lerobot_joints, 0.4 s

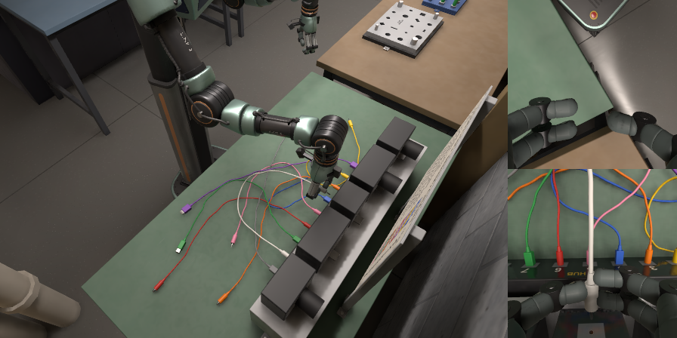R joints 26 11 75 12 -98 -79, 560 -319 158, 4 2 -100, 25 97 3, 5, tips 0 -12 128, 12 8 130, -12 10 130. L joints -14 15 125 15 -110 -41, 332 280 171, 0 0 -100, -64 77 0, 26, tips 0 22 130, 12 -21 130, -12 -21 130. Torso joints 882. Base. Camera 581 -833 954, -23 52 -82, 93 38 -2
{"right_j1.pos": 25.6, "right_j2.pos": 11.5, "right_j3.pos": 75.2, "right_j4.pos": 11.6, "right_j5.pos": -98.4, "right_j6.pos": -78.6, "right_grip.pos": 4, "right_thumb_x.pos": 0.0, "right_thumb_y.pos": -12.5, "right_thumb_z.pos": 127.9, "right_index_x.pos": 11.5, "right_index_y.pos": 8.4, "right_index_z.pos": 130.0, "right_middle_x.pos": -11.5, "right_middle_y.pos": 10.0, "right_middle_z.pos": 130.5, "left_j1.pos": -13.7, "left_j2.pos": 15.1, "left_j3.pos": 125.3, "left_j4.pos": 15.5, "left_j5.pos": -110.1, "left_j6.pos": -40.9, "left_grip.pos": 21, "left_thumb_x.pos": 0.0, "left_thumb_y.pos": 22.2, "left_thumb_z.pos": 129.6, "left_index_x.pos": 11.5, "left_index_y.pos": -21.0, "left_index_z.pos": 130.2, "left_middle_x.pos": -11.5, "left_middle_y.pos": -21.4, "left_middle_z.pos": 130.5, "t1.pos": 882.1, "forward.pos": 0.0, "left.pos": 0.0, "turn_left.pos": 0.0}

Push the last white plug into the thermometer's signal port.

{"right_j1.pos": 28.7, "right_j2.pos": 11.5, "right_j3.pos": 70.4, "right_j4.pos": 11.3, "right_j5.pos": -97.0, "right_j6.pos": -80.0, "right_grip.pos": 0, "right_thumb_x.pos": 0.0, "right_thumb_y.pos": -0.5, "right_thumb_z.pos": 120.5, "right_index_x.pos": 11.5, "right_index_y.pos": -2.4, "right_index_z.pos": 123.5, "right_middle_x.pos": -11.5, "right_middle_y.pos": -3.0, "right_middle_z.pos": 123.0, "left_j1.pos": -13.7, "left_j2.pos": 15.1, "left_j3.pos": 125.3, "left_j4.pos": 15.5, "left_j5.pos": -110.1, "left_j6.pos": -40.9, "left_grip.pos": 21, "left_thumb_x.pos": 0.0, "left_thumb_y.pos": 21.4, "left_thumb_z.pos": 129.6, "left_index_x.pos": 11.5, "left_index_y.pos": -21.5, "left_index_z.pos": 129.9, "left_middle_x.pos": -11.5, "left_middle_y.pos": -21.9, "left_middle_z.pos": 130.4, "t1.pos": 882.1, "forward.pos": 0.0, "left.pos": 0.1, "turn_left.pos": 0.0}
